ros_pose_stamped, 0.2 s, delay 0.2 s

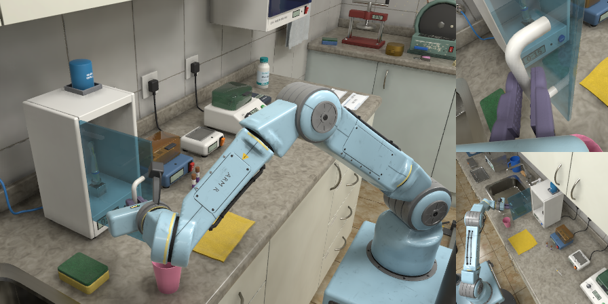R 537 411 196, 85 -48 -21, -49 -87 0, 10. Base. Camera -1 979 724, 44 -76 -47, -86 -51 3
pose: {position: {x: 0.5372, y: 0.4106, z: 0.1961}, orientation: {x: 0.753, y: -0.200, z: 0.607, w: 0.159}}
gripper: {position: 0.0097}
base: {forward: 0.0000, left: 0.0000, turn_left: 0.000}

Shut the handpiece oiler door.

pose: {position: {x: 0.5472, y: 0.3366, z: 0.1961}, orientation: {x: 0.765, y: -0.141, z: 0.617, w: 0.118}}
gripper: {position: 0.0060}
base: {forward: 0.0000, left: -0.0001, turn_left: 0.000}
